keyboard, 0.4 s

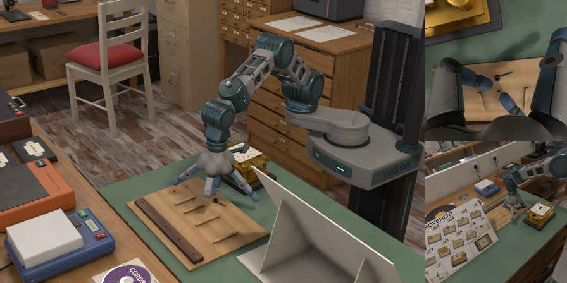R -2 870 1301, -4 100 2, -30 1 -95, 23, tips 0 -21 128, 124 0 139, 0 21 127, -124 0 138. Base. Camera 1725, 0 47 88, 100 1 0

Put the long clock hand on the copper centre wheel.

> f26 e1 l1 x1
